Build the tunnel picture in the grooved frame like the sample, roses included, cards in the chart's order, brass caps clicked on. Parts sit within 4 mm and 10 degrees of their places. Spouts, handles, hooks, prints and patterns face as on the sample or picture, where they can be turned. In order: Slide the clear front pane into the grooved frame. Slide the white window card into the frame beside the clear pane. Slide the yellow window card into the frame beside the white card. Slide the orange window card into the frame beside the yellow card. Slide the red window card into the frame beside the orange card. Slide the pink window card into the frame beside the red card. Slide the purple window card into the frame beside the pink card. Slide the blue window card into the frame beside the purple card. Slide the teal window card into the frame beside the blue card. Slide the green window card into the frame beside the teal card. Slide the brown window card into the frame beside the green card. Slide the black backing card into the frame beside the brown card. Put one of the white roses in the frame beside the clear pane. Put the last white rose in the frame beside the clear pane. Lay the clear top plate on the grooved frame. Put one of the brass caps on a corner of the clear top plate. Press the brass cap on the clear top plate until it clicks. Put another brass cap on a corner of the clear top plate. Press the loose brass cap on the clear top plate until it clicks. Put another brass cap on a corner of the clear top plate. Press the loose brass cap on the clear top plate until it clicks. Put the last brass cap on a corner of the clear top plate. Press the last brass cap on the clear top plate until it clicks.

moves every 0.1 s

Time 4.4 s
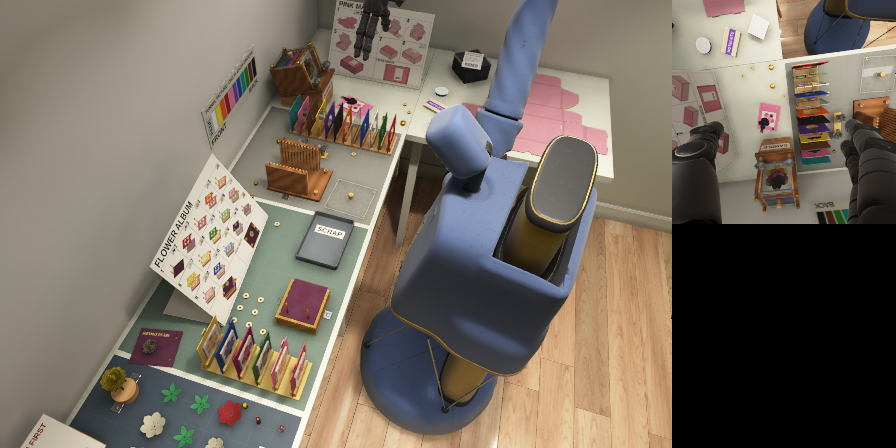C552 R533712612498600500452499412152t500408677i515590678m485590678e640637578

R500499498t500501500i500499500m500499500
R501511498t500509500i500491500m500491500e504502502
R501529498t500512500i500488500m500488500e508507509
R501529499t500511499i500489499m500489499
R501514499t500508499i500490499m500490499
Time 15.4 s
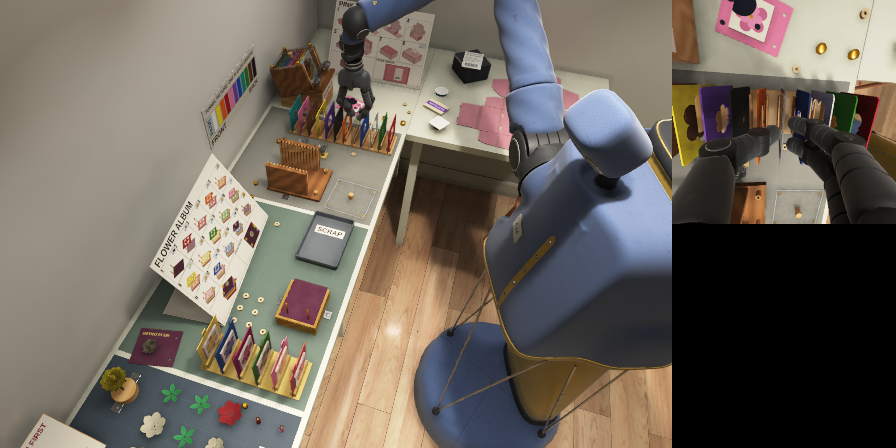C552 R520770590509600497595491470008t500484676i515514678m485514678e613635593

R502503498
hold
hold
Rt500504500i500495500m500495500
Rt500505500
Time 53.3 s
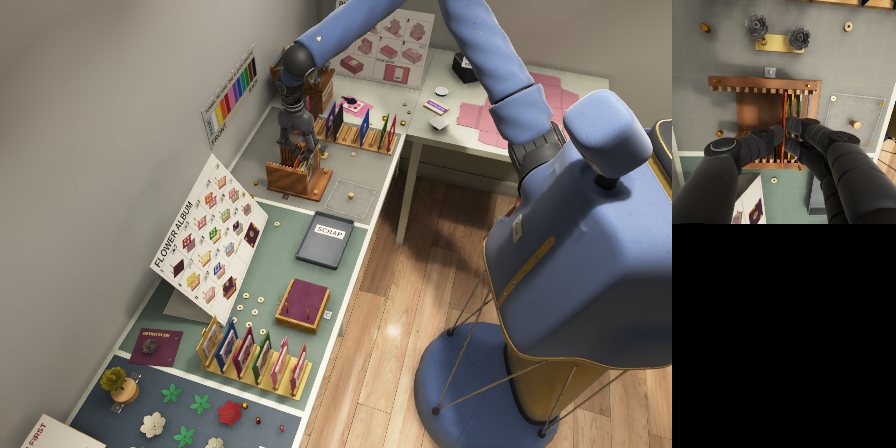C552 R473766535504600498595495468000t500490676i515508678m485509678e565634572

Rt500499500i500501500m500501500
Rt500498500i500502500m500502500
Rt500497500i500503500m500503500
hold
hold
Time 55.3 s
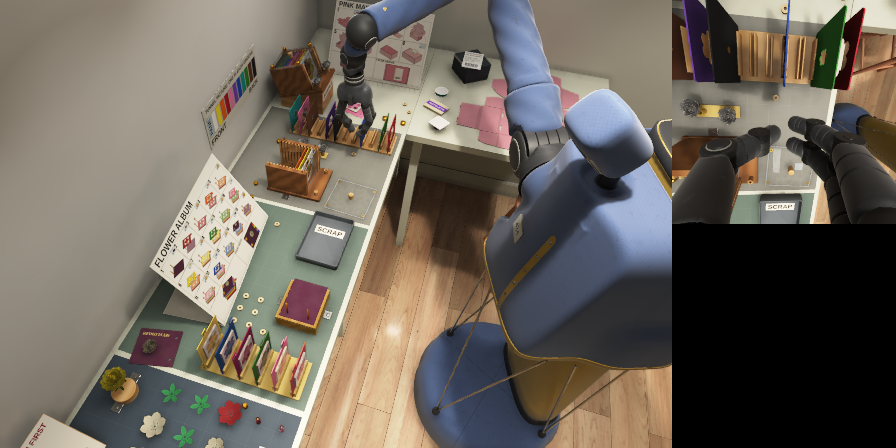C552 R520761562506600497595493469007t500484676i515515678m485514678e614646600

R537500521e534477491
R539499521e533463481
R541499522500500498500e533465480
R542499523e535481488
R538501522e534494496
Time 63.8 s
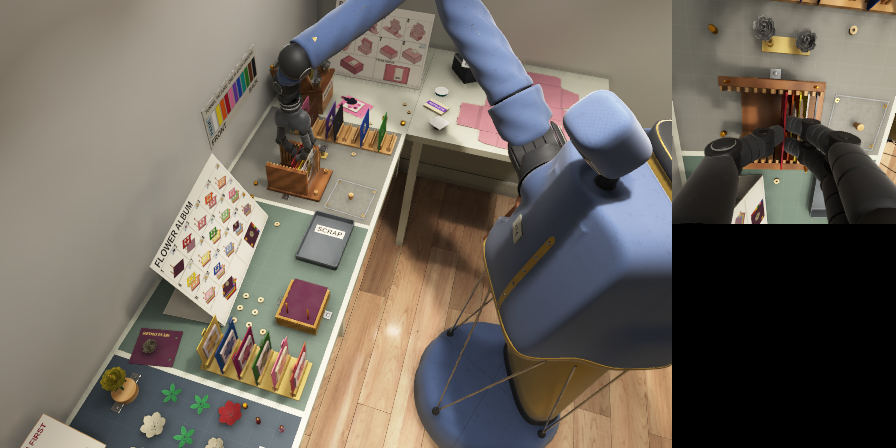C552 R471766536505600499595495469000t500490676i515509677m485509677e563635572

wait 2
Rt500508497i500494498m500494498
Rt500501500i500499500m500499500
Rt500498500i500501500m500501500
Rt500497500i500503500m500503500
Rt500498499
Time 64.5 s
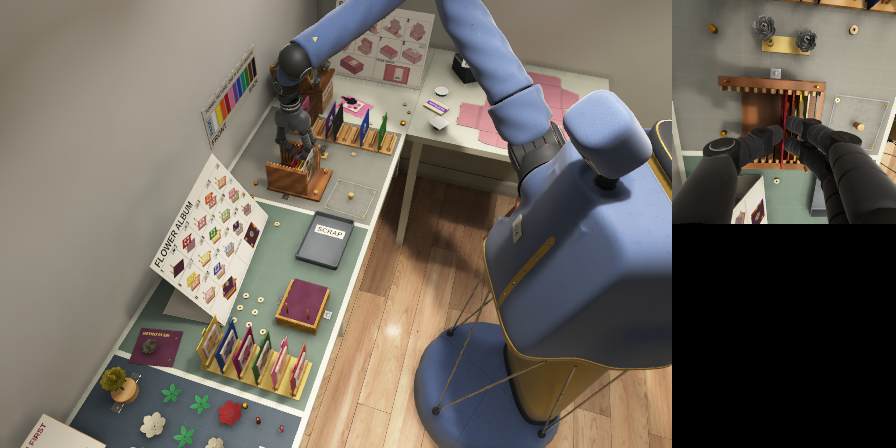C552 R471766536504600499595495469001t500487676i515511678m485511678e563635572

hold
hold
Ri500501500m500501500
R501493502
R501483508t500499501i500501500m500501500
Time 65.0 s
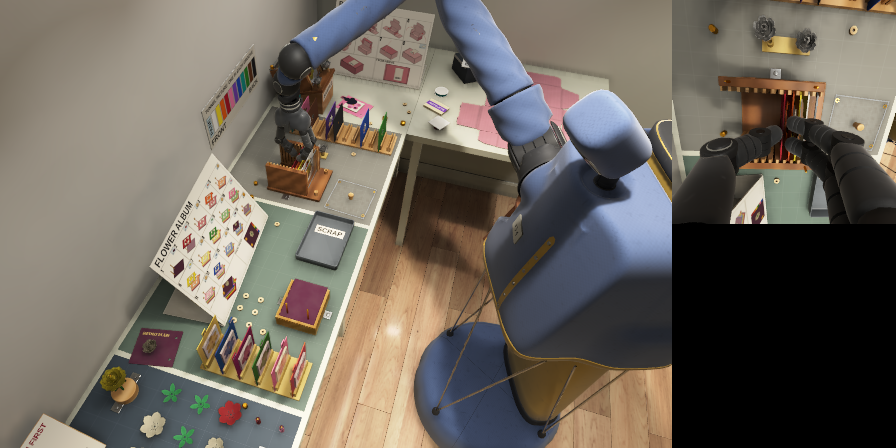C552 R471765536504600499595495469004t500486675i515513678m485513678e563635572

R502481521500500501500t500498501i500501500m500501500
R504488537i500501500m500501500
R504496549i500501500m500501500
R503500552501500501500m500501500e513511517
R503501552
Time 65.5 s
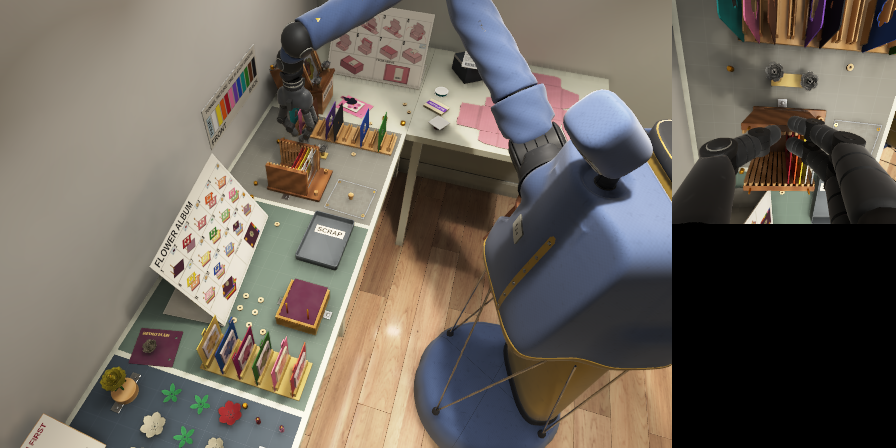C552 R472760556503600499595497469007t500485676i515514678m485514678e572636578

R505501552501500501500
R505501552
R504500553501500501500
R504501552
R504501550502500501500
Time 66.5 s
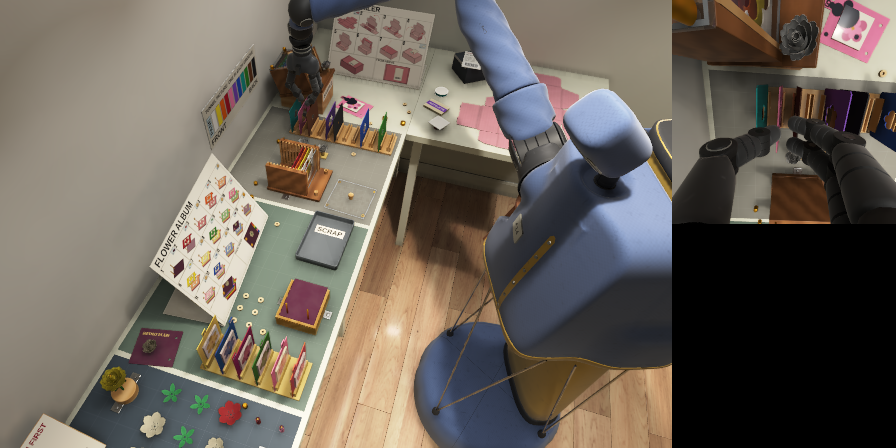C552 R475764604500600499595499469007t500485676i515514678m485514678e580643588

R501501502
R501499499
hold
hold
hold
R497504500499500495500
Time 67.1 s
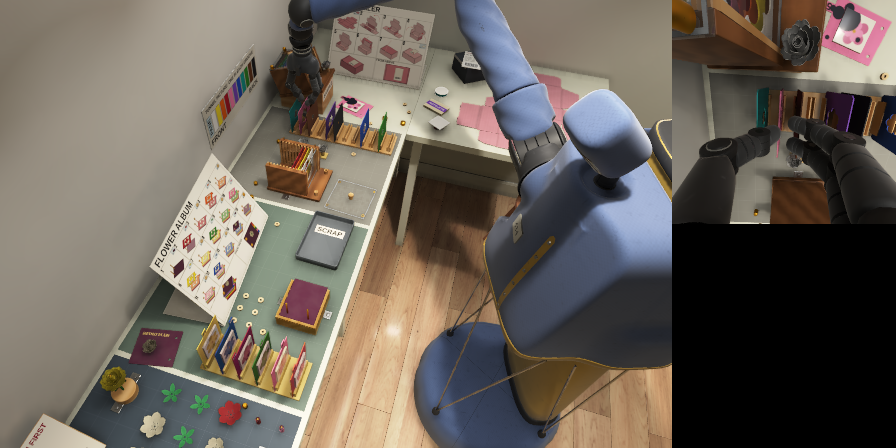C552 R475765605500600500595500469007t500485676i515514678m485514678e580643588

R494509501497500492500
R493513499498500494500
R498513499
R503507499500500500500
R503502499
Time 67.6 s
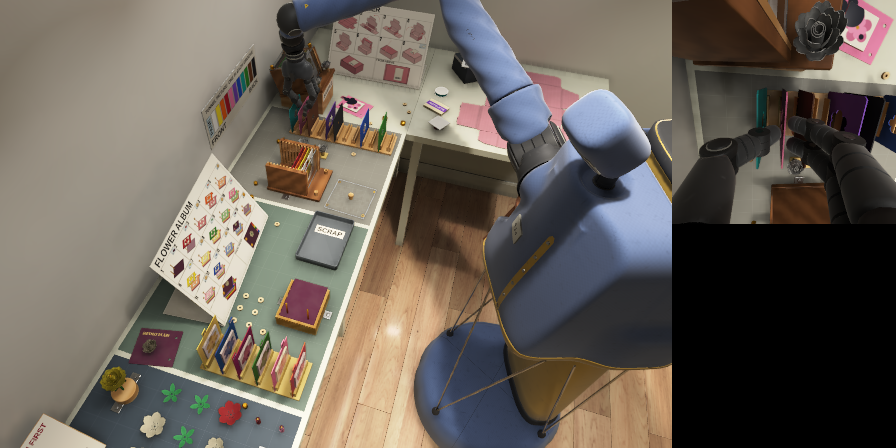C552 R473771605509600497595491469007t500485676i515514678m485514678e569645583

hold
hold
hold
Rt500505500i500495500m500495500
hold
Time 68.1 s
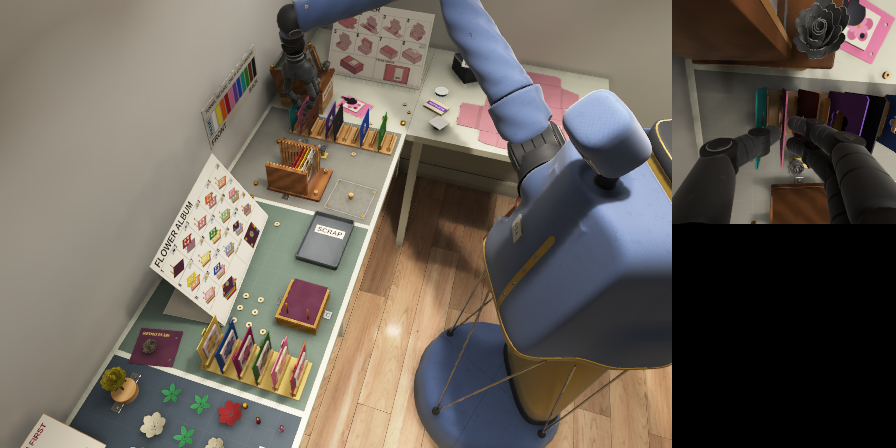C552 R473771605508600497595491470005t500485676i515513678m485513678e569646583

Rt500505500i500495500m500495500
Rt500501500i500498500m500498500
Rt500506497i500495498m500496498
Rt500512494i500491496m500491496
Rt500517492i500487494m500487494
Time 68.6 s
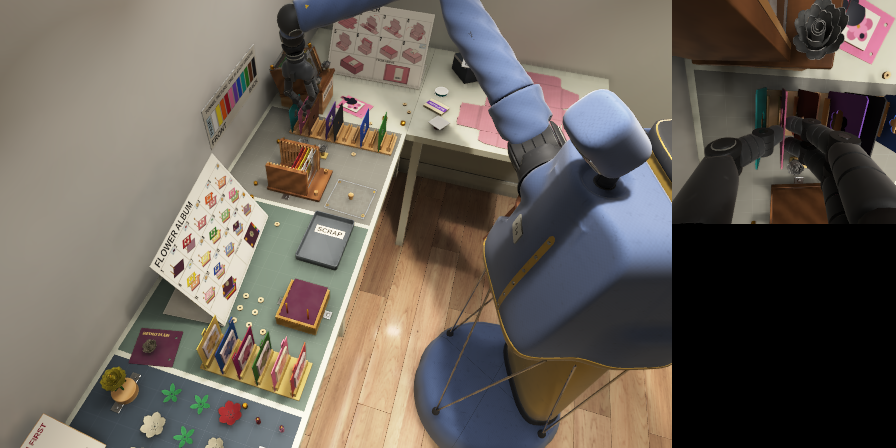C552 R473771605508600497595491469000t500490676i515510678m485510678e569646583

Rt500515492
Rt500515492i500487494
Rt500515493
hold
hold
R501487499
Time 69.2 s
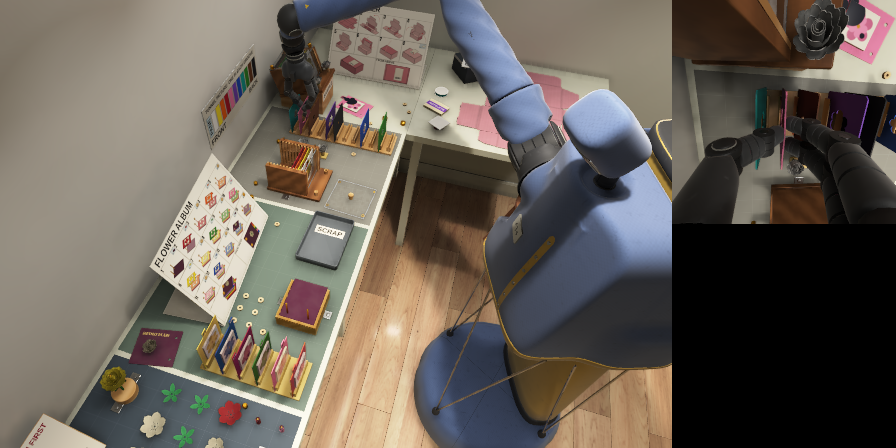C552 R473771605509600497595491469000t500490676i515509678m485509678e569646583

R500475498
R498464492
R497459485499500501500
R495455480
R495455477499500501500
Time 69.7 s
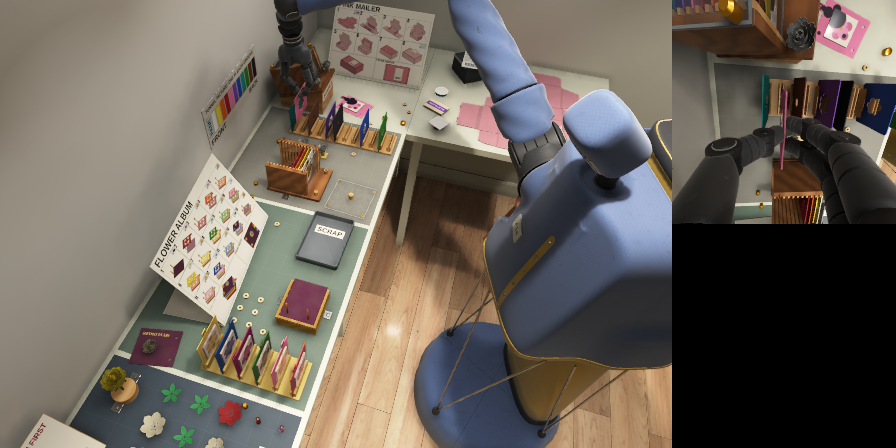C552 R471751599507600496595492470000t500490676i515509678m485509678e572637579

R495458470499500501500
R498464464498500501500e502488492
R501476457498500501500e504494498
R504489452498501501500
R506497449
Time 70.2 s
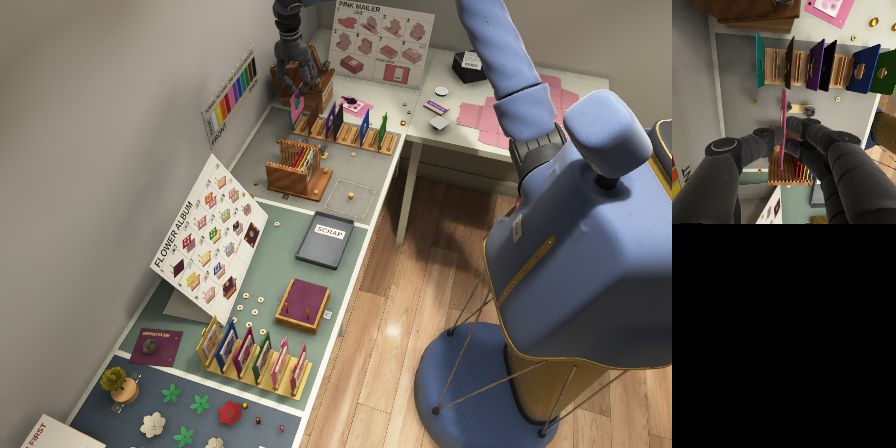C552 R470739577504600494595494469000t500490676i515509678m485509678e576629576

R507500448498500501500
R505500447498500502500
R503501448
R499501450498500501500
R496502453
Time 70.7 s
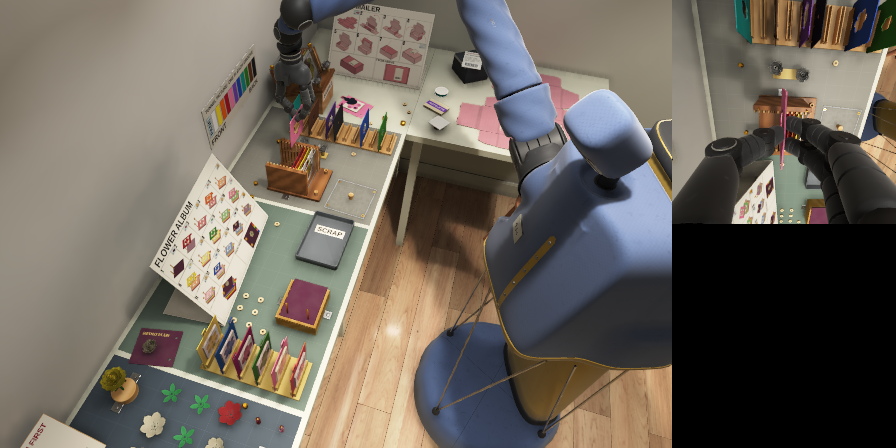C552 R471739550502600492595496469000t500490676i515509678m485509678e577628575

R496502461e486505496
R495503469
R496504479
R498504488
R500502495
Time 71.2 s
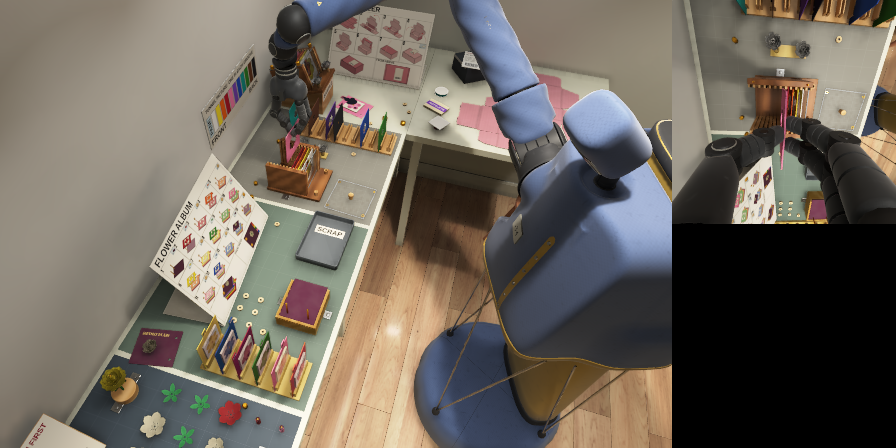C552 R468742538502600492595495469000t500490676i515509678m485509678e572628572

hold
R501499499
hold
R501499499
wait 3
R501499499
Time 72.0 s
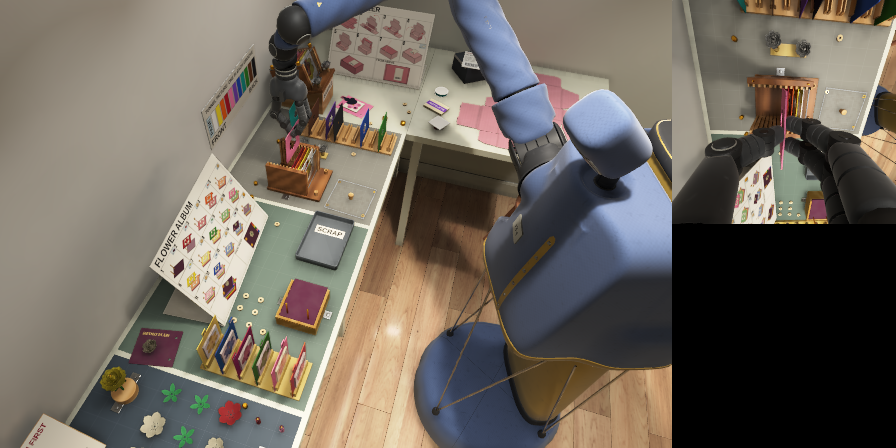C552 R468742538502600491595495469000t500490676i515509678m485509678e572629573

R501502498
R502504498500499499500
R502504499
R501504499500500500500
R502503501
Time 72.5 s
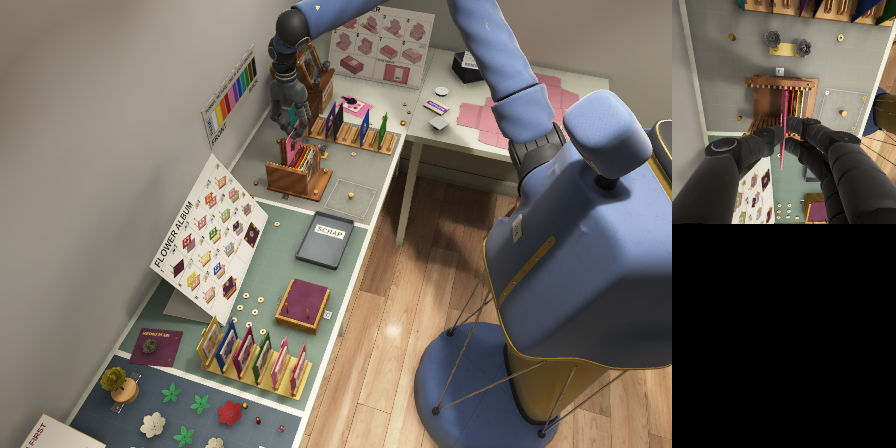C552 R469745538503600491595494470000t500490676i515509678m485509678e571630573

R502503502
R502503500501500500500
R501503498
R501501498501500500500
R501500499501500500500
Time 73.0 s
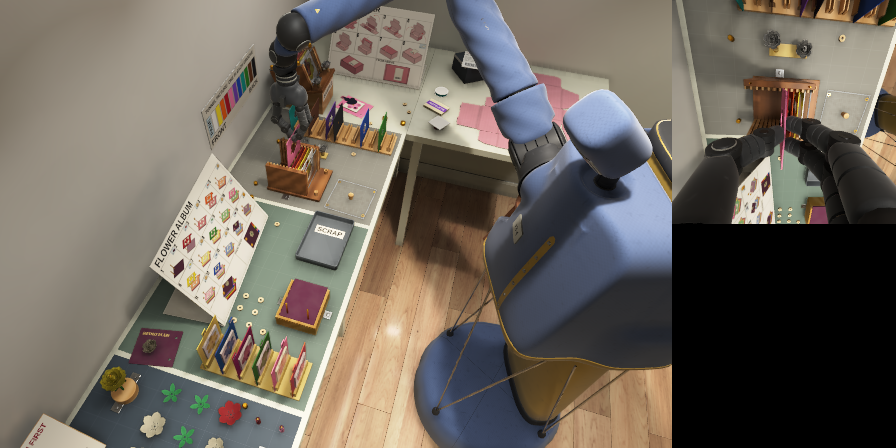C552 R469747538503600492595495469000t500490676i515509678m485509678e570631573

hold
R501498499
R501499499
R500505496503500499500
R499514493505500498500
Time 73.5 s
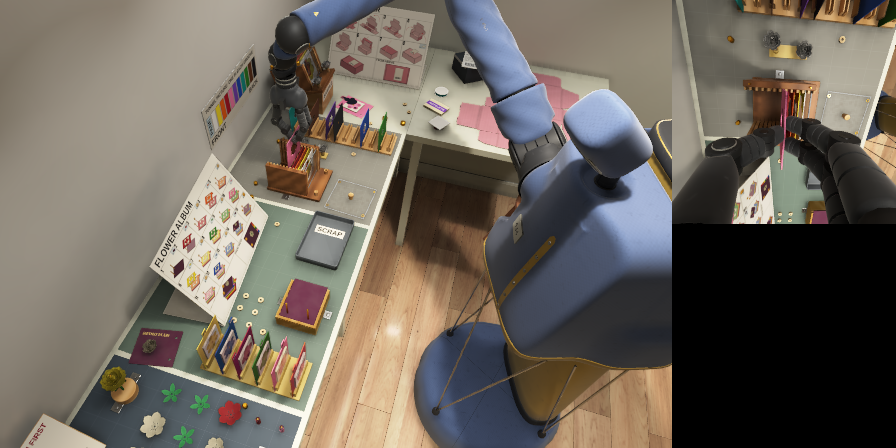C552 R468749538504600495595494469000t500490676i515509678m485509678e569630572

R499528493504500499500
R500537496502500500500
R502533499501500500500
R502521499
R502509499e495511505
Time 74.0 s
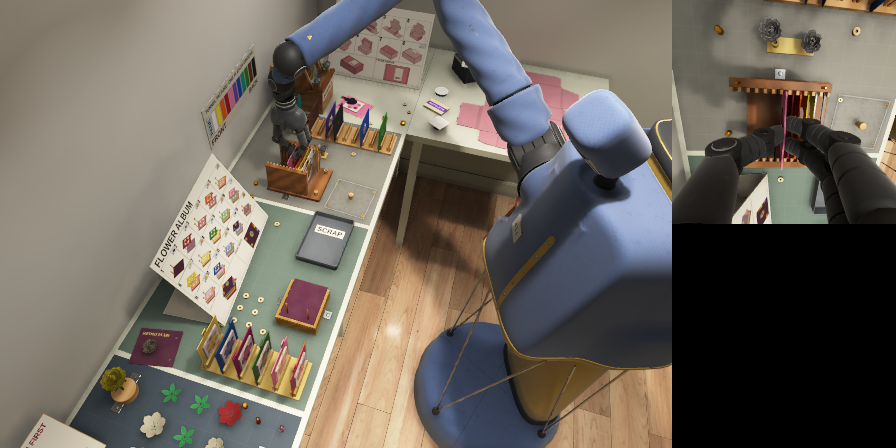C552 R468765537506600498595494469000t500490676i515509678m485509678e561635570

R501502498
hold
R501499499
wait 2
Rt500511495i500490496m500490496
Rt500504499i500497499m500497499
Rt500499500i500501500m500501500
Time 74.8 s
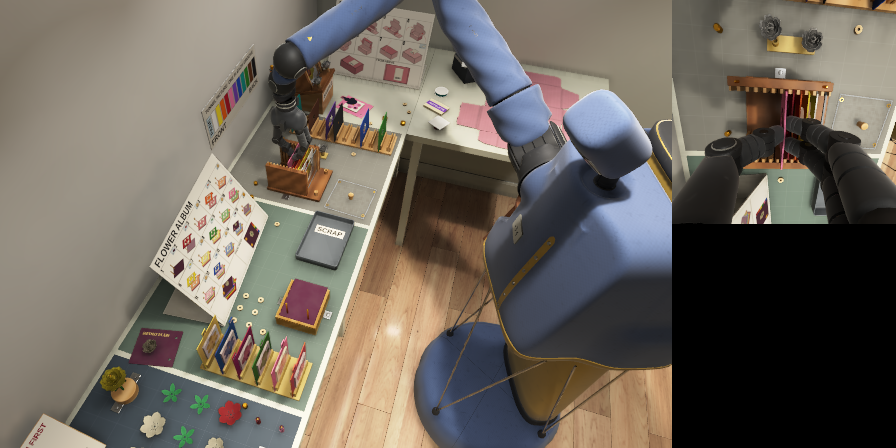C552 R468766536505600498595495469000t500490676i515509678m485509678e561636571

Rt500498500i500502500m500502500
Rt500497500i500503500m500503500
hold
hold
Rt500498500i500502500m500501500
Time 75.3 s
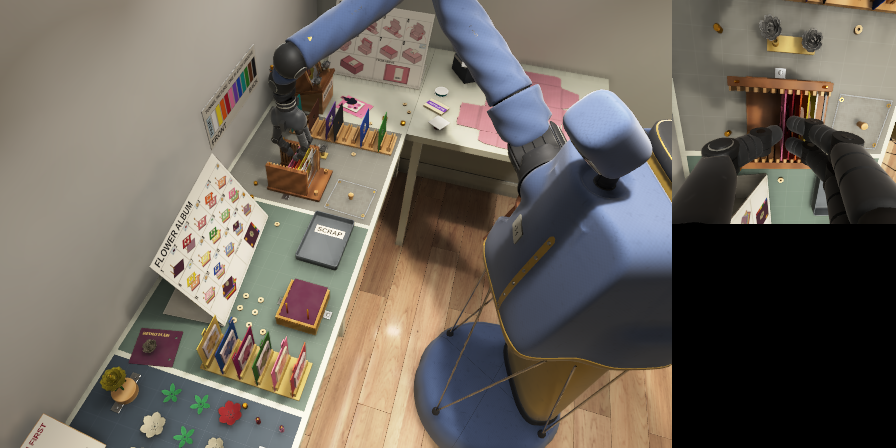C552 R468766536505600498595494469004t500486676i515513678m485513678e561636571

R501497500m500501500
R503488504m500501500
R507480511t500499500m500501500
R514483525
R520492538500500501500
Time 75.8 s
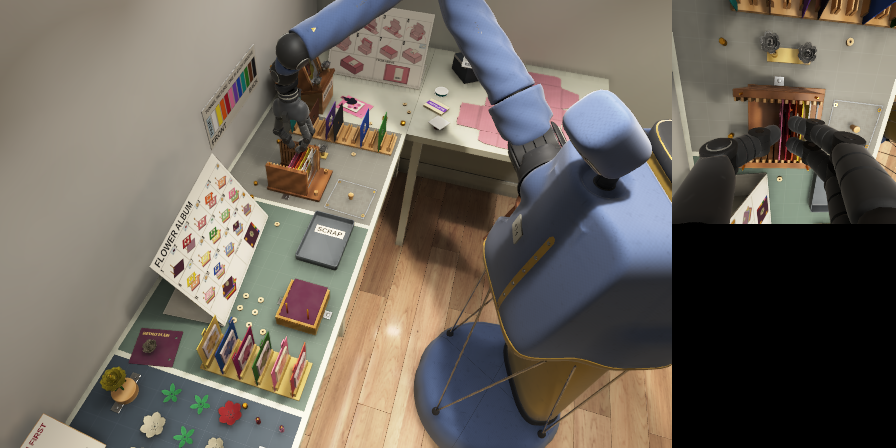C552 R471760542505600498595495469007t500484676i515514678m485514678e567634574

R524499545
R524501546
R524501546501500500500e526512523
R523501546
R524501546
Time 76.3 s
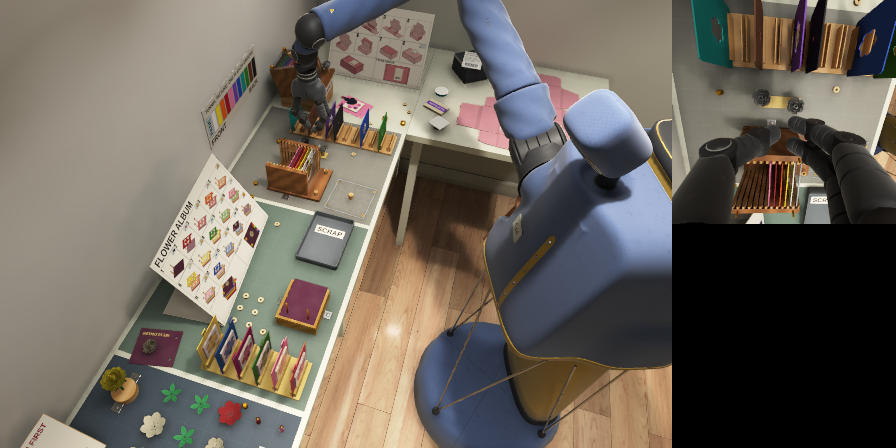C552 R483761567504600498595496469007t500484676i515514678m485514678e584639587

R524500546502500501500
R524500545
R522500543
R518501537
R515502529501500500500
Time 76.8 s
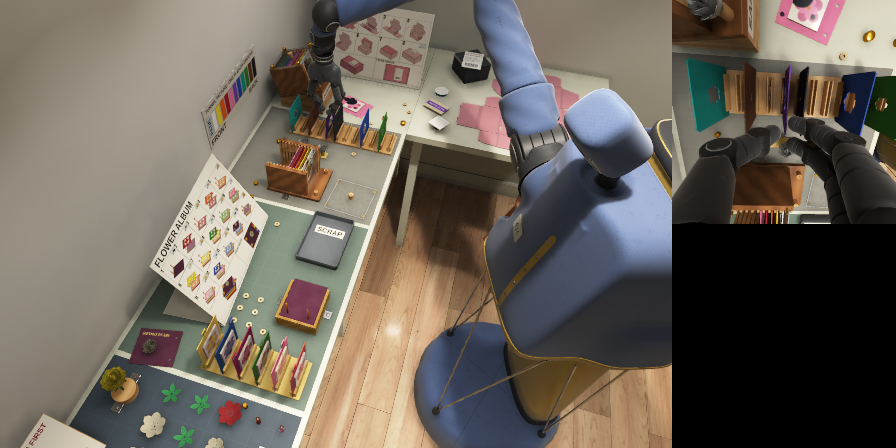C552 R495763591503600498595497469007t500484676i515514678m485514678e598644595

R511502519
R507502511
R503501504
R502501500
hold
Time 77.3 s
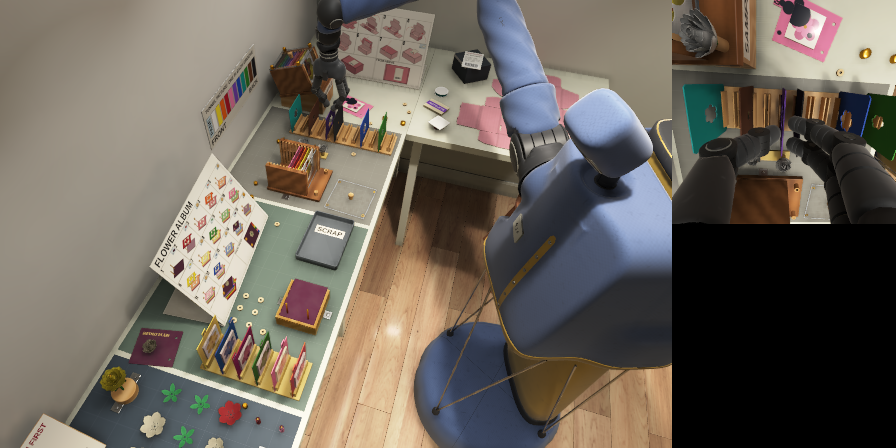C552 R498764597502600499595497469007t500484676i515514678m485514678e601646597

hold
R501498499
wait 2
R500503499
R500508500500500499500
R501512500e492512504
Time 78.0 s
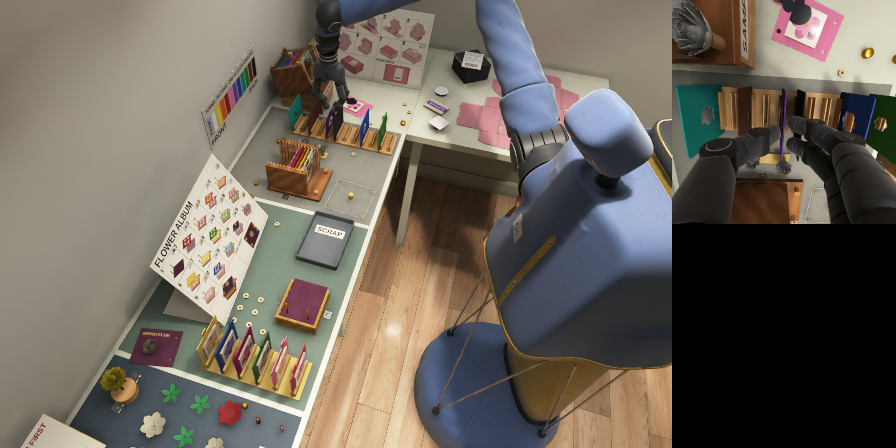C552 R497767597504600499595496469007t500484676i515514678m485514678e600646597

R501512499e495513505
R502509499e497509504
R501503499
hold
hold
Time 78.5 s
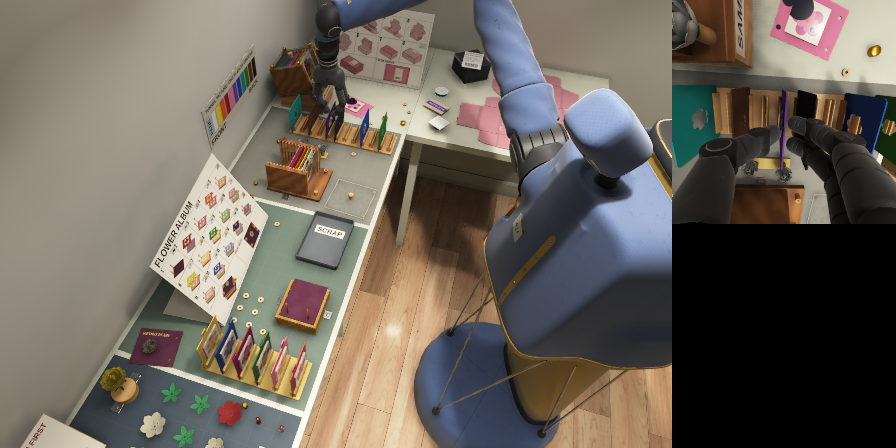C552 R497771597504600499595496469007t500484676i515514678m485514678e599649598

Rt500504500i500496500m500496500
Rt500505500i500495500m500495500
Ri500495500m500495500
Rt500505500i500495500m500495500
Rt500505498i500496498m500496498
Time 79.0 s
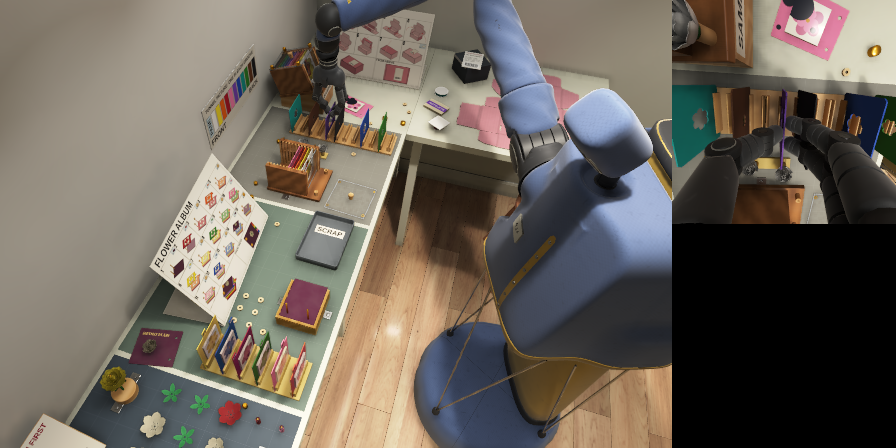C552 R497771597504600499595496469000t500489677i515510679m485510679e599649598

Rt500511495i500492496m500492496
Rt500516491i500488494m500488494
hold
Rt500516492i500487494m500487494
hold
hold
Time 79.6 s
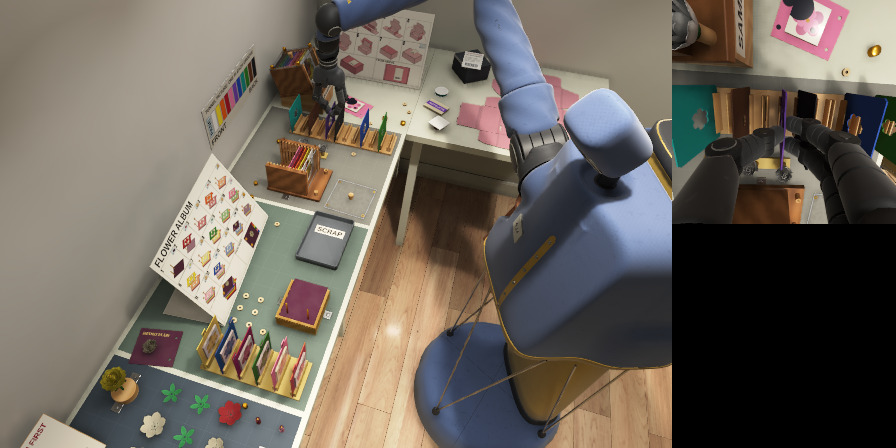C552 R497771597504600499595496469000t500490676i515509678m485509678e599649598

R501485498
R501471497
R498459489499500500500e498469482
R495454481e496464477
R493449475499500500500e495470479
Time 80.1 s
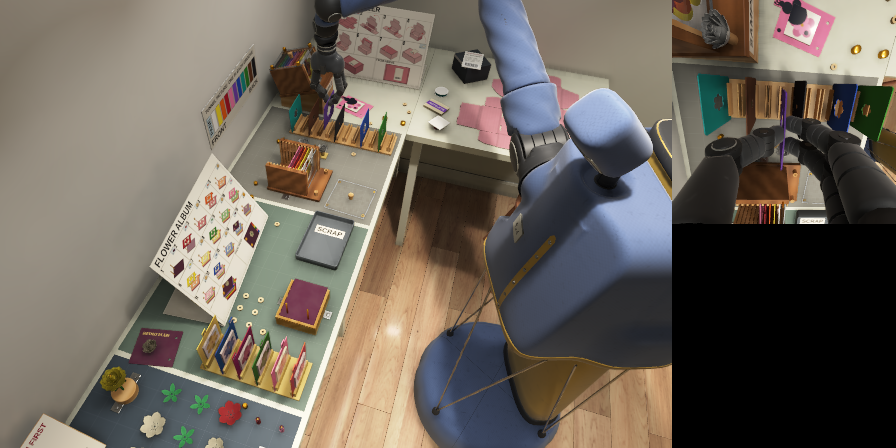C552 R496753592503600498595496469000t500490676i515509678m485509678e600638592

R491451473498500500500e495477482
R485460468497500500500
R477472460497500500500
R471486455
R469496453498500500500
